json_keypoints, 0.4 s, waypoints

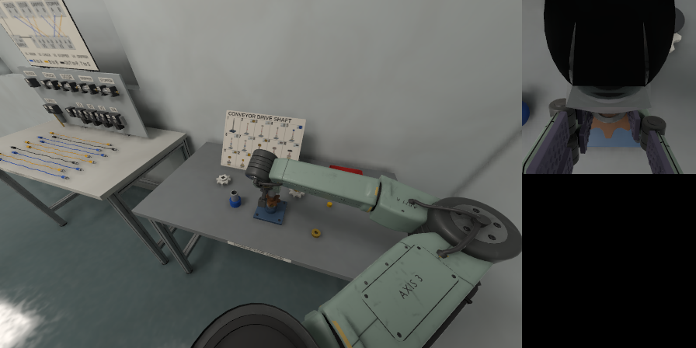R 704 -82 134, 51 -20 -84, -36 -93 0, 31. Base. Camera 241 -6 604, 76 -5 -65, -7 -100 0
{"arm": {"points": [643.3, -57.7, 234.6, 713.6, -57.8, 134.1, 695.2, -105.2, 134.2]}, "base": [0.0, 0.0, 0.000]}

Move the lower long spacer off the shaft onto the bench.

{"arm": {"points": [642.9, -57.3, 392.0, 711.8, -61.2, 291.5, 696.2, -101.3, 291.6]}}
